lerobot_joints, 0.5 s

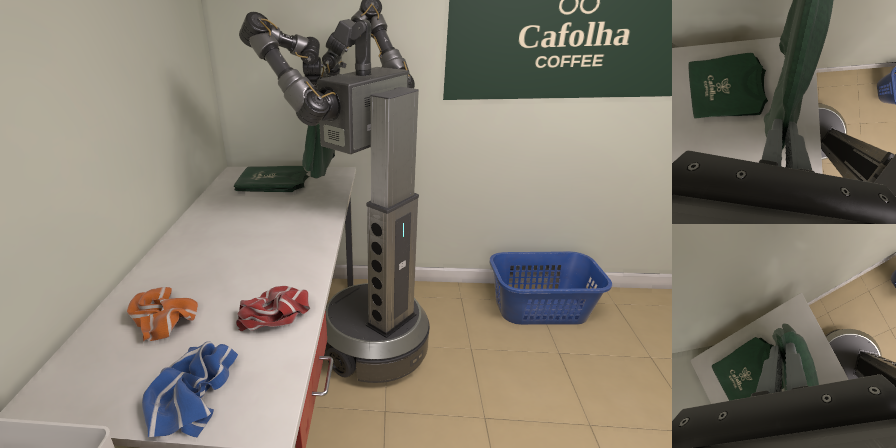R joints 143 14 -115 133 -70 24 87, 413 -189 1227, 26 -26 -93, -91 -39 -14, 7. L joints 135 10 -91 139 -58 10 -20, 329 6 1227, 26 -26 -93, -91 -38 -14, 7. Torso joints 825. Base. Camera -1255 1403 1723, 65 -61 -46, -70 -71 -4
{"right_j1.pos": 142.7, "right_j2.pos": 14.2, "right_j3.pos": -114.8, "right_j4.pos": 132.6, "right_j5.pos": -70.1, "right_j6.pos": 23.5, "right_j7.pos": 86.8, "right_grip.pos": 7, "left_j1.pos": 134.5, "left_j2.pos": 9.5, "left_j3.pos": -91.1, "left_j4.pos": 139.5, "left_j5.pos": -58.2, "left_j6.pos": 10.3, "left_j7.pos": -19.9, "left_grip.pos": 6, "t1.pos": 825.5, "forward.pos": 0.0, "left.pos": 0.0, "turn_left.pos": 0.0}

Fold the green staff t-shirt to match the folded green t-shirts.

{"right_j1.pos": 143.6, "right_j2.pos": 14.2, "right_j3.pos": -113.9, "right_j4.pos": 134.1, "right_j5.pos": -69.9, "right_j6.pos": 24.0, "right_j7.pos": 88.6, "right_grip.pos": 6, "left_j1.pos": 135.7, "left_j2.pos": 9.0, "left_j3.pos": -90.1, "left_j4.pos": 140.8, "left_j5.pos": -58.0, "left_j6.pos": 10.5, "left_j7.pos": -17.7, "left_grip.pos": 6, "t1.pos": 825.5, "forward.pos": 89.0, "left.pos": 9.3, "turn_left.pos": 12.0}
